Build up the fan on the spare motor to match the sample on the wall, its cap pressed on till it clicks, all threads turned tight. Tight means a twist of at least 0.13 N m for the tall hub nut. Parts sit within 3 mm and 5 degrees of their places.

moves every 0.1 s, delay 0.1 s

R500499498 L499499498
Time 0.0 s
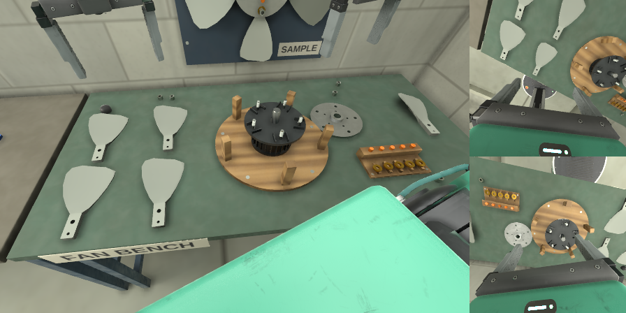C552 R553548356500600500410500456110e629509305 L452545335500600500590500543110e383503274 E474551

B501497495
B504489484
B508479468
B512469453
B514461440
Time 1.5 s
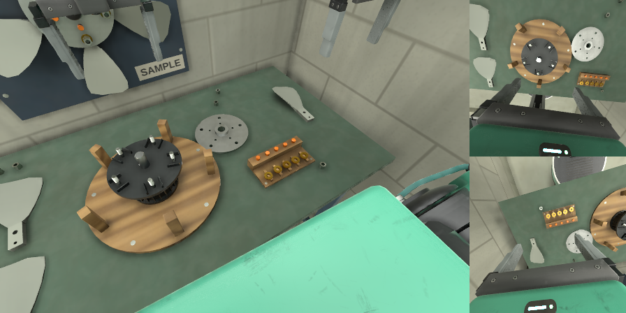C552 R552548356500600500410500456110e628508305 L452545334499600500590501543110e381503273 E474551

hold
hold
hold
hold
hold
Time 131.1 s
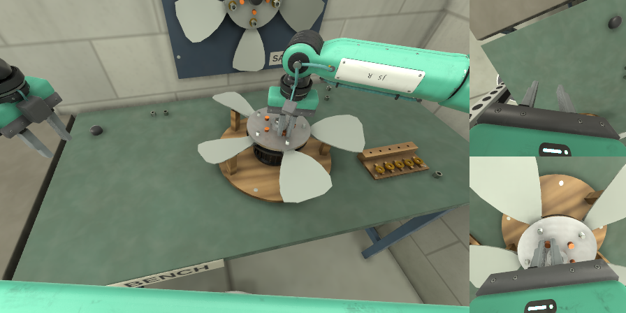C550 R531605359501600500401501514012e614548316 L404583330500600500531500595040e338547265 E503550

hold
hold
R501500499500500500510
R501500499500500500507
hold
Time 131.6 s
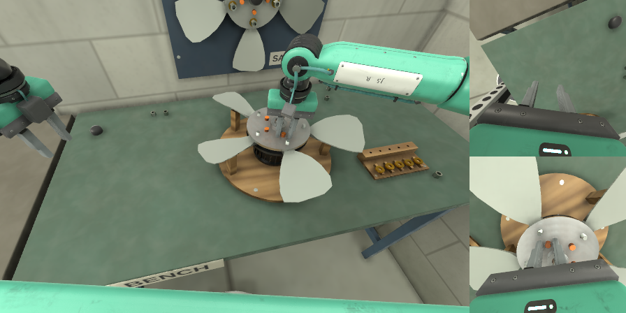C550 R531605359501600500401501514022e614548316 L404583330500600500531500595040e338547265 E503550

R501500499
R501496499
R501487499
R505477498500506500516
R512472497500518500500
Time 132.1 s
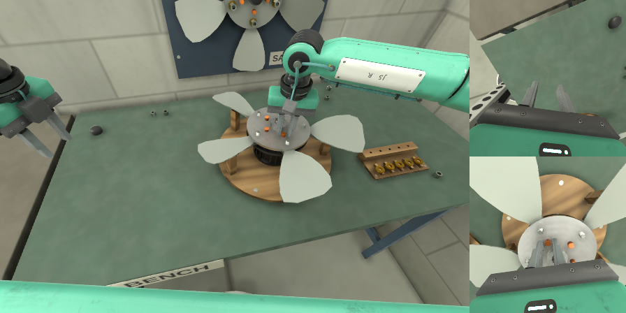C550 R531601359501600500401501517031e615546315 L404583330500600500531500595040e338547265 E503550

R519476496500530501500
R523487496500538501500
R526497496500542500500e516494487
R526500496500543500500
R526499496500543500500
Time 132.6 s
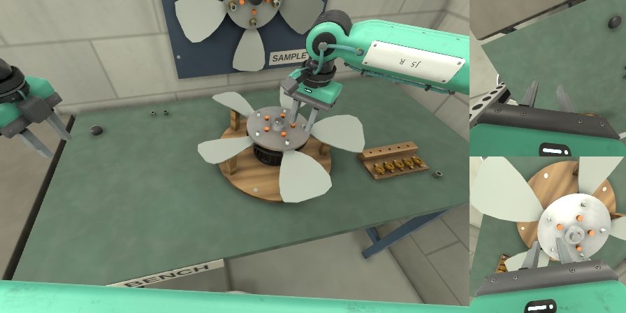C550 R543595357500600500432500574035e623542309 L404583330500600500531500595040e338547265 E503550

R527500495500543500500
R526500496500543500500
R526500496500544500500
R526500496500543500500
R527500495500544500500e514497484
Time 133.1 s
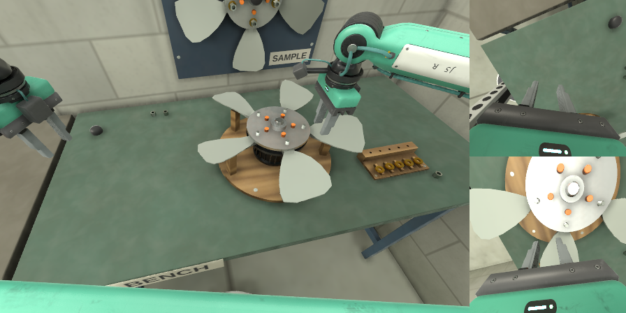C550 R556595356500600500504500600035e632543300 L404583330500600500531500595040e338547265 E503550

R526499495500544500500
R526499496500543500500
R526500496500543500500
R526500496500543500500
R526500496500543500500
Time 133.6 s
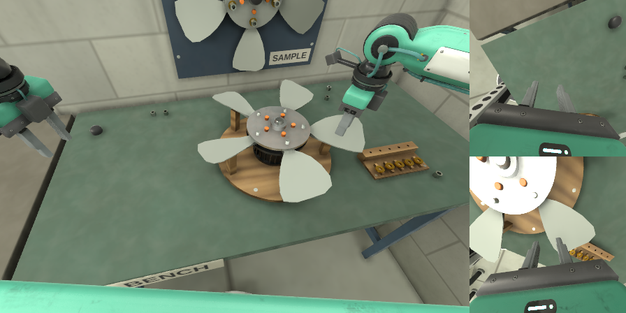C550 R569595354500600500574500567035e640542291 L404583330500600500531500595040e338547265 E503550

R526500496500543500500e511498484
R526500496500544500500
R525499496500543500500
R526500495500543500500
R526501496500543500500
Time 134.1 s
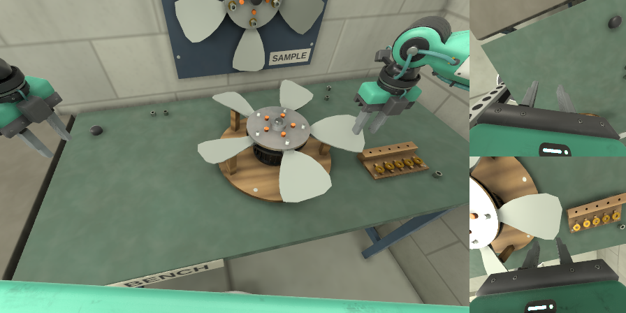C550 R583595352500600500600500496035e646543282 L404583330500600500531500595040e338547266 E503550

R526504496499544500500
R525506496499544500500e508503486
R526511496500544500500e508503485
R526515496500543500500e508506485
R525524495500542500500e506509488
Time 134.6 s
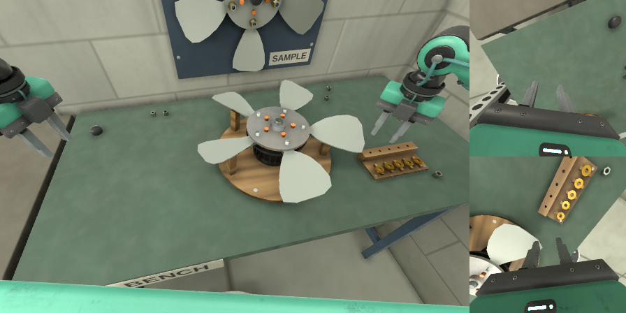C550 R596601351500600500567500426035e650546273 L404584330500600500531500595040e338547266 E503550

R524535496500541500500e506510488
R523545496500538500500
R520549497500534500500
R515539497500526500500
R507519498500513500500
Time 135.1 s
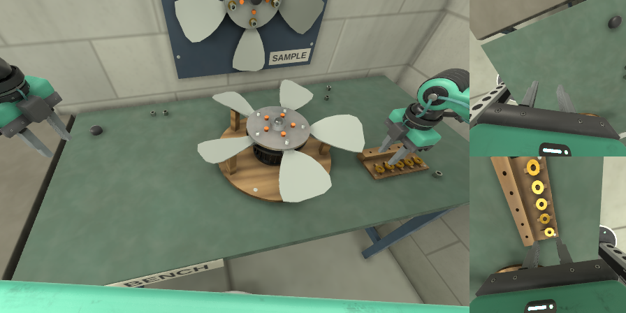C550 R607622349500600500510500401035e653552268 L404583330500600500531500595040e338547266 E503550

hold
hold
hold
R500499499
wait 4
R499499500
hold
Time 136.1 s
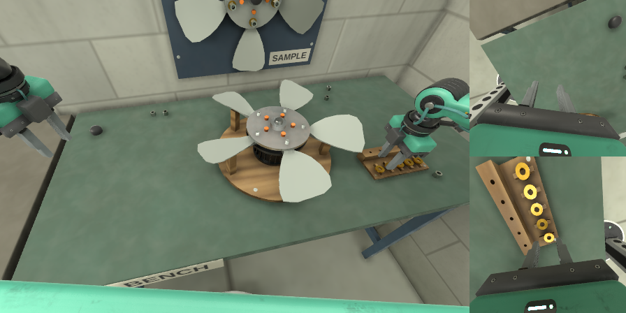C550 R607623349500600500507500400035e653552268 L404583330500600500531500595040e338547266 E503550

hold
hold
R498515497500500500497
R497529496
R498525496
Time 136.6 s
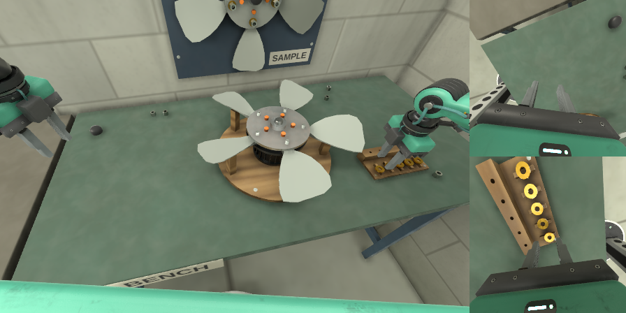C550 R607627349500600500507500400032e653554269 L404583330500600500531500595040e338547266 E503550

R500509499
R500501499
hold
R500501499500500500469
hold
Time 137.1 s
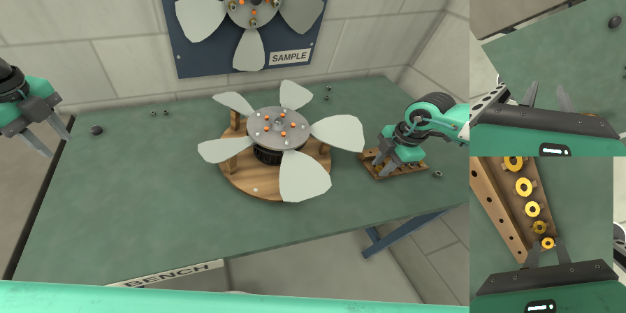C550 R606631349500600500508500400032e653554269 L404583330500600500531500595040e338547266 E503550

hold
hold
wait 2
R500494499
R500484499
R496466500
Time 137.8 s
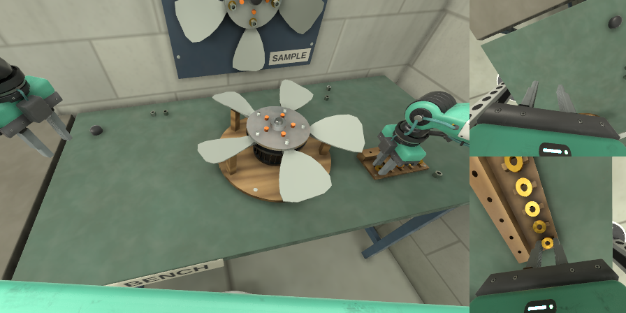C550 R606628348500600500508500400023e653554269 L404583330500600500531500595040e338546266 E503550

R490453500e498485503
R483446500
R478447501
R475450502
R471455503
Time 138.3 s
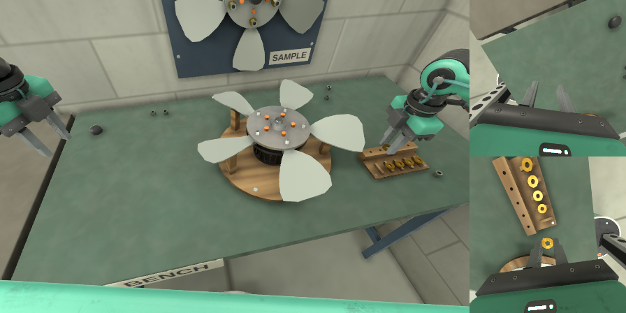C550 R598603349500600500507500400023e651546272 L404583330500600500531500595040e338546266 E503550

R461470504
R451487505e481486533
R445498505500499500500
R445499506500499500500
R445499505
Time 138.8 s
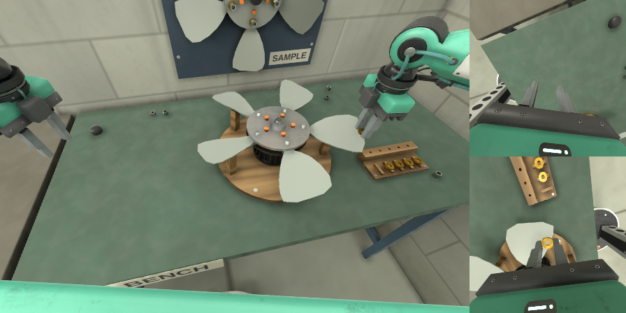C550 R573595353501600500508500400023e641540288 L404583330500600500531500595040e338547266 E503550

R446498505
R445499505
R445498506e465492535
R445498506e462493534
R446498506e460494532
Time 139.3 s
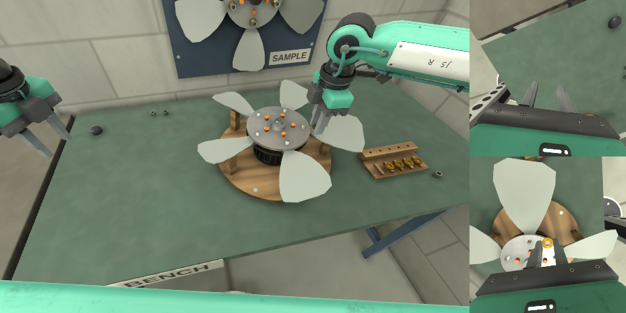C550 R544595356500600500508500400023e624537307 L404583330500600500531500595040e338547265 E503550

R445499506500499500500e458497531
R446498506e455496529
R446499506e455497526
R450499505
R469503503
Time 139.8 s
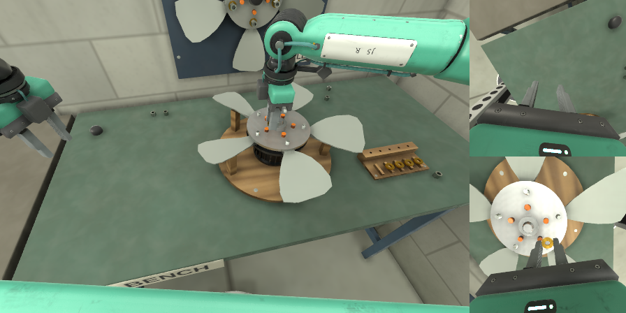C550 R516595359501600499509499400023e601535321 L404584330500600500531500595040e339547265 E503550

R489507500
R501507499
R503504499
hold
R500500499
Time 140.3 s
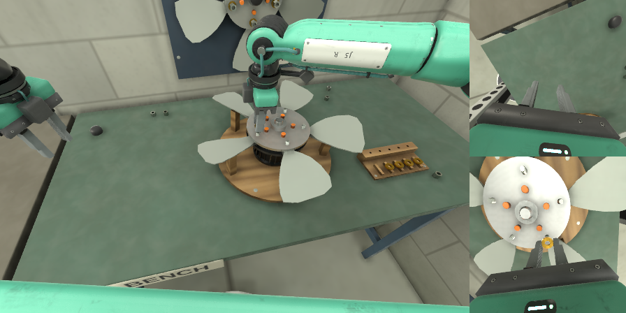C550 R513598360500600500509500400023e599536323 L404584329500600500531500595040e338547265 E503550

hold
hold
hold
hold
R502499498
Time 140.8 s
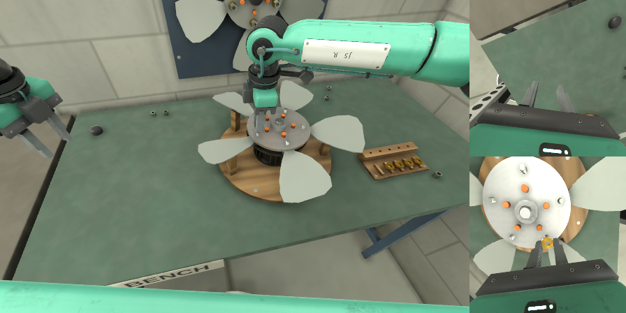C550 R513598360500600500509500400023e599536323 L404584330500600500531500595040e338547265 E503550

R503499498
hold
hold
hold
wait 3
R500506500
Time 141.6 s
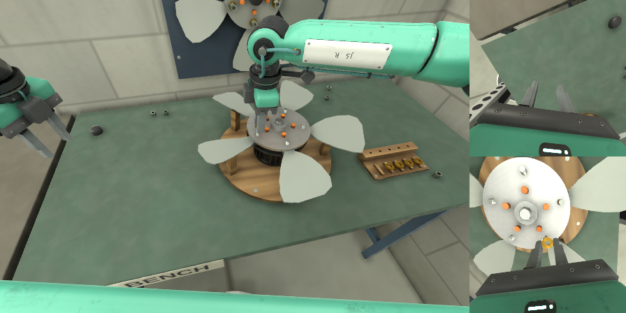C550 R513598360500600500509500400023e599536322 L404584330500600500531500595040e339547265 E503550

R498512500
R499514500
R500511500501500500500
R501510499
R501509498
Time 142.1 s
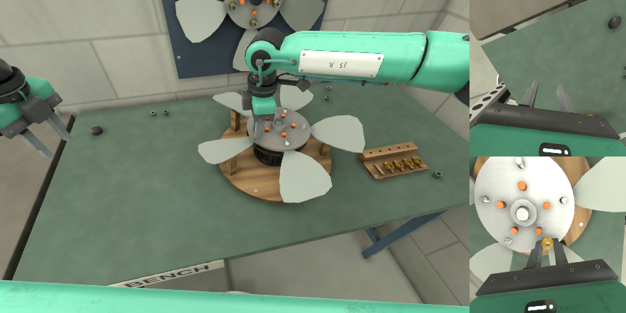C550 R512604360501600500509500400023e599539323 L404584330500600500531500595040e339547265 E503550

R501506499
hold
hold
R501501499500500500510
R501501499500500500506
hold
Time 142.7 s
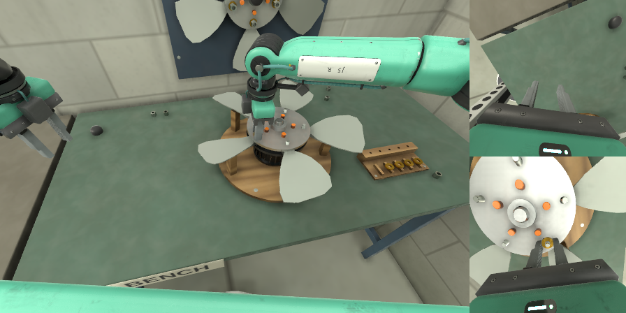C550 R512606360500600500509500400032e598540324 L404584330500600500531500595040e339547266 E503550

hold
R501499499
R501492499
R504483499500500500505
R517474498
R533472496
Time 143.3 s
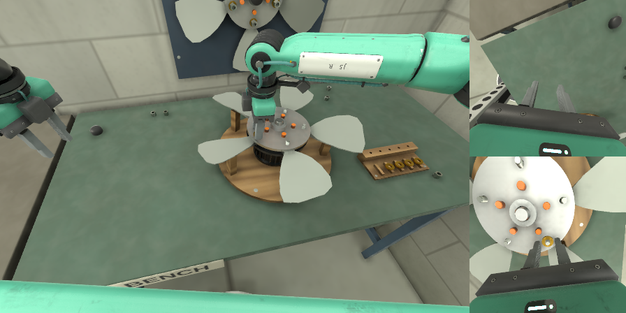C550 R513601360501600500509500400034e601537322 L404584329500600500531500595040e339547265 E503550

R548481494
R555492494
R558499494
R557500494e540503471
R556500494e537503470
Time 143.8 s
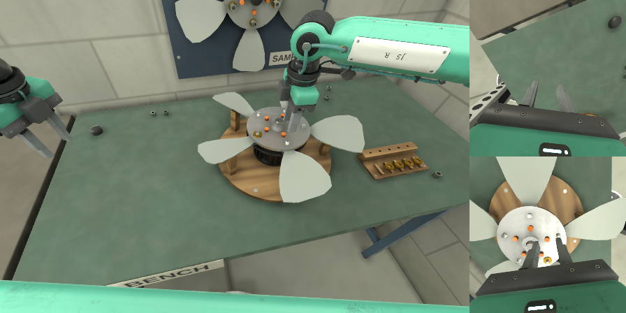C550 R539595358500600500509500400034e622537308 L404584330500600500531500595040e338547265 E503550

R556500494500500500500e536505468
R556500494e534506467
R557501494
R557501495
R556502495
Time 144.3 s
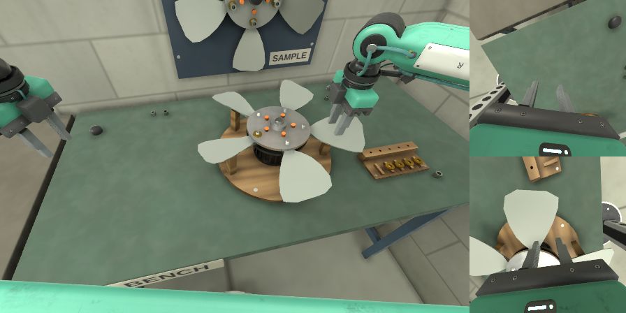C550 R568595355500600500509500400034e640540290 L404583330500600500531500595040e338547265 E503550

R556504494500500500500
R555509494
R552518495e518510470
R547527495e514512475
R542535496e511512479
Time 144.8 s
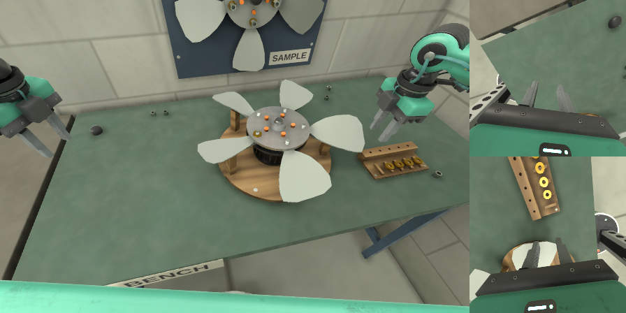C550 R596601353500600500509500400034e650546274 L404583330500600500531500595040e338547266 E503550

R538541496
R537542497
R533540496
R521525497
R508509498
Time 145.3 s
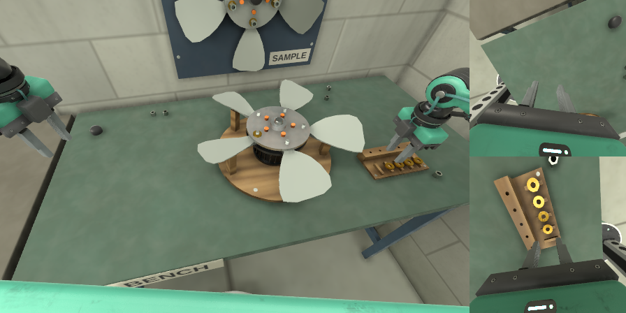C550 R615622351500600499509499400034e653552266 L404583330500600500531500595040e338547266 E503550

hold
hold
hold
hold
hold
hold
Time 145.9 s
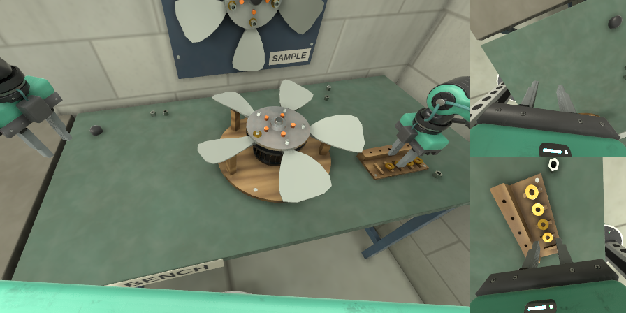C550 R616623351500600500509500400034e653552266 L404583330500600500531500595040e338547266 E503550

R498499500
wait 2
R500499499
hold
R500501499500500500497
R500515499500500500497
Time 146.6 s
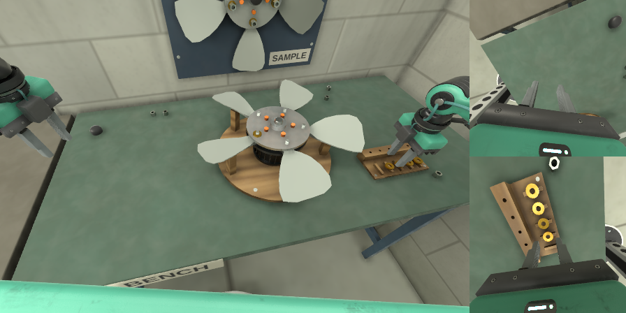C550 R615623351500600500509500400031e653552267 L404583330500600500531500595040e338547266 E503550

R500528499
R500523499
R500509499
hold
hold
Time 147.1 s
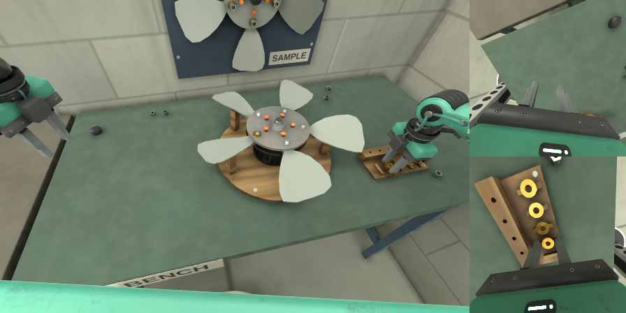C550 R615631351500600500509500400031e653555268 L404583330500600500531500595040e338547266 E503550

R500500499500500500469
hold
hold
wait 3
R500493499
R498484499
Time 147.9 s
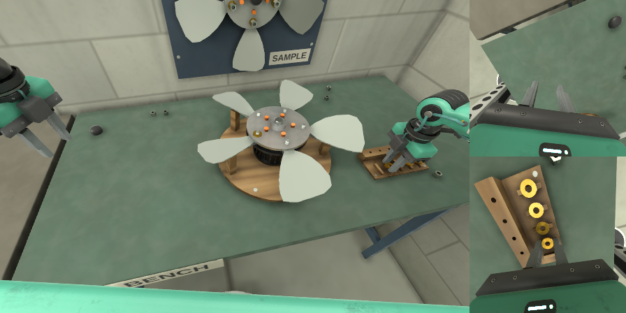C550 R615631351500600500509500400024e653555268 L404583330500600500531500595040e338547266 E503550

R493468501
R486457502e498485504
R477453504
R470455506
R467458507
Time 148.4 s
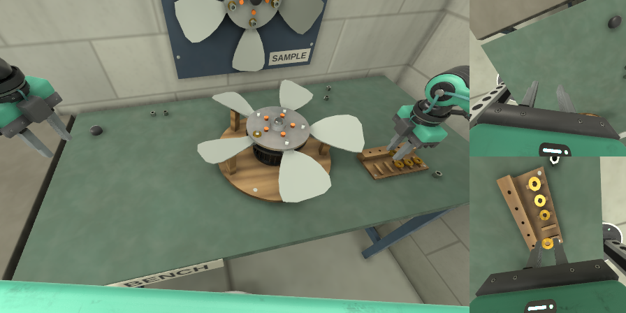C550 R608613353500600500509500400024e651548271 L404583330500600500531500595040e338547266 E503550

R466460507
R463466507
R458474508
R454486510e480489532
R450494511e476489535
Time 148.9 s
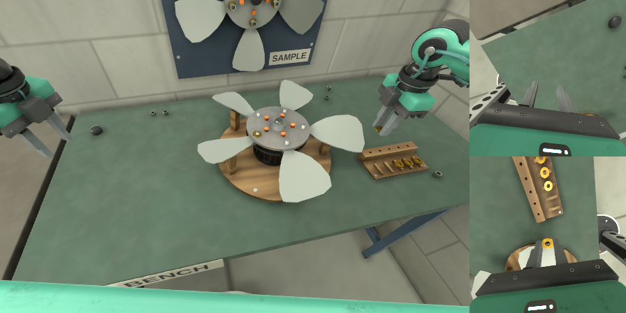C550 R589596358500600500509500400024e644542284 L404583330500600500531500595040e338547266 E503550

R449498511
R449498511
R449498511
R449498511
R449498511
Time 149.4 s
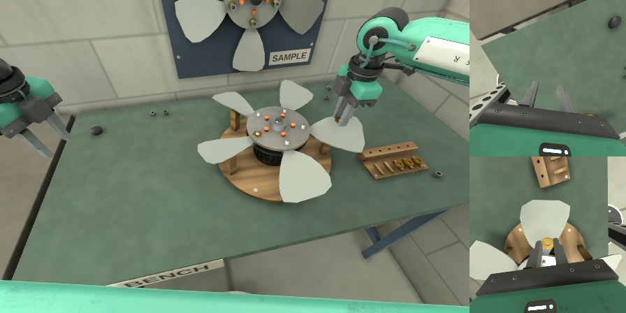C550 R562595364500600500509500400024e629539302 L404583330500600500531500595040e338547265 E503550

R453499510e466495529
R470503506e478498518
R489507501e490500508
R501507499e499505502
R503504498e500504501
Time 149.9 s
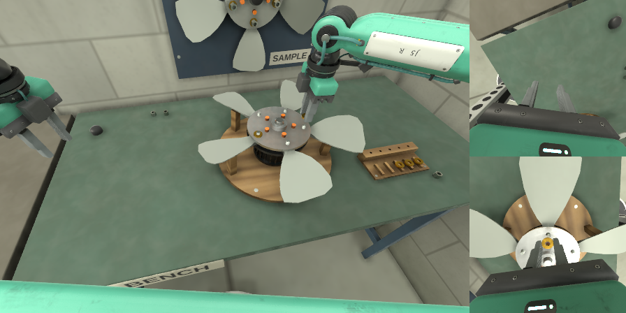C550 R546597367500600500509500400024e621538310 L404584329500600500531500595040e339547265 E503550

hold
hold
hold
hold
hold
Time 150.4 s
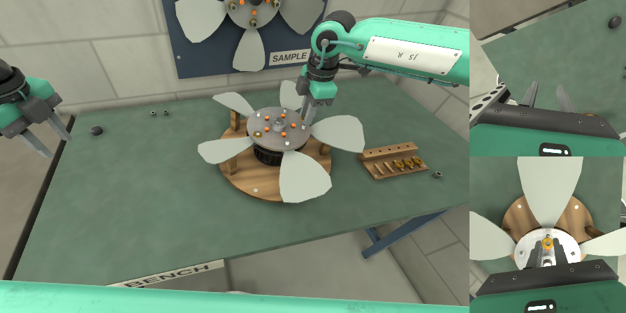C550 R546598367500600500509500400024e621539310 L404584330500600500531500595040e338547265 E503550

hold
R502500499
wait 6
R501505498
R501511498
R501514498
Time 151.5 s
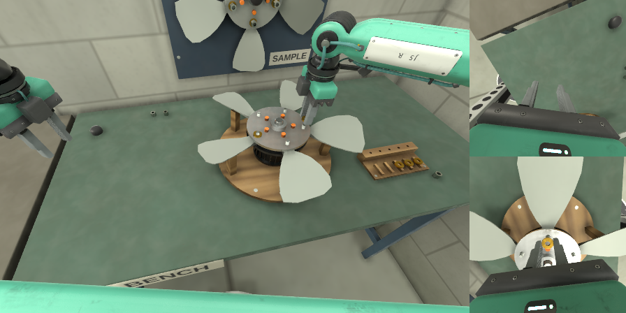C550 R546600367500600500509500400024e621540310 L404584330500600500531500595040e338547265 E503550

R501512498
R501511498
R501510499
R501506499
hold
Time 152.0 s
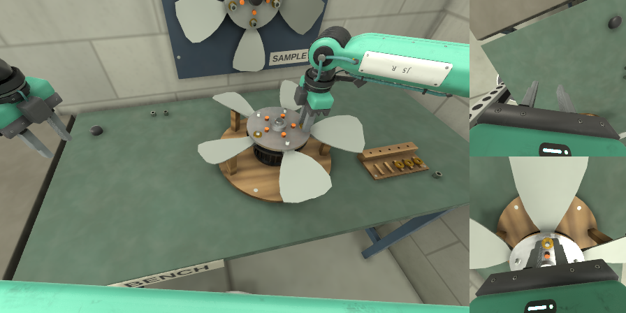C550 R546606367500600500509500400024e621542310 L404584330500600500531500595040e338547265 E503550

hold
R501500499500500500510
R501500499500500500506
hold
hold
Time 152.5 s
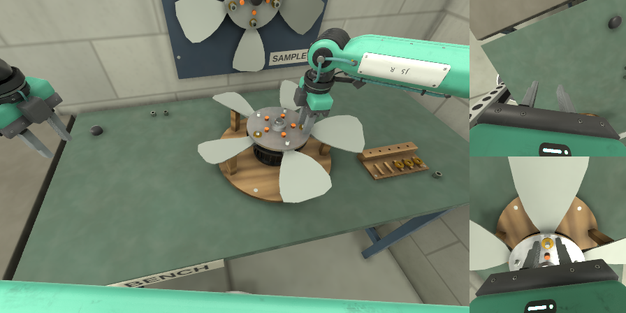C550 R546606367500600500509500400030e621542310 L404584330500600500531500595040e338547265 E503550

R500496499
R500487499
R510479497
R527477494
R542482491500500500503
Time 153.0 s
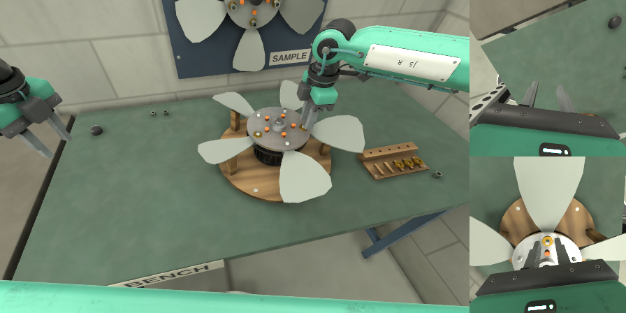C550 R551599366500600500509500400030e625540307 L404584329500600500531500595040e339547265 E503550

R551490490
R554496489e531502468
R554499489e528502468
R554498489
R554498489
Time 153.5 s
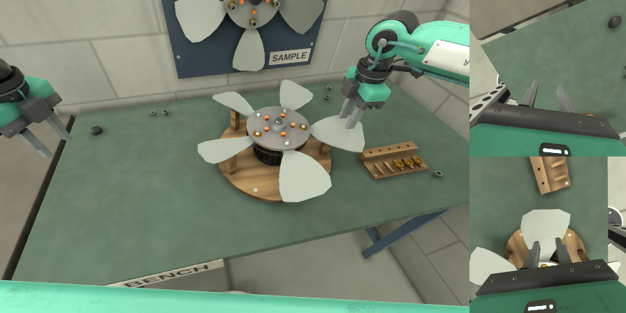C550 R578596361500600500509500400033e640540290 L404583330500600500531500595040e338547265 E503550

R552502490500500500503
R550510490
R547520491
R544529492
R541534492e511510479
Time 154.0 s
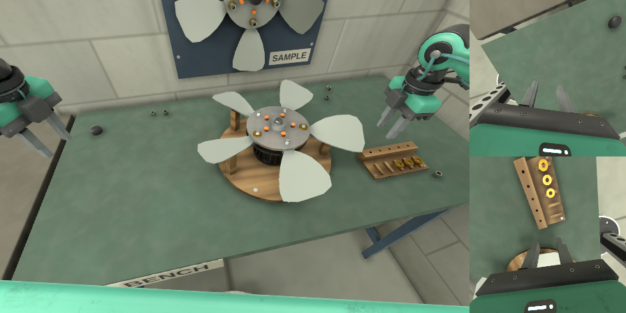C550 R603603357500600500509500400036e650547275 L404583330500600500531500595040e338547266 E503550

R541536492
R540536492
R540536492
R531527493
R516514496
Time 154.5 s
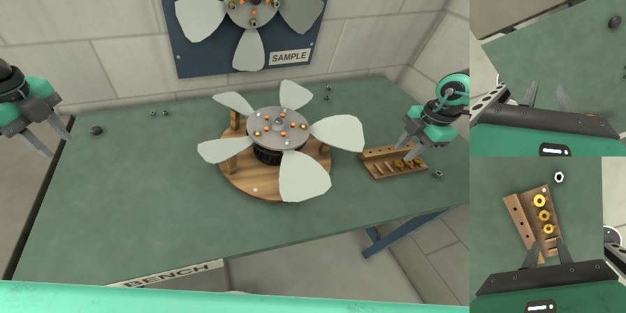C550 R623622353500600499509499400036e654552265 L404583330500600500531500595040e338547266 E503550

hold
hold
hold
hold
hold
R500499499
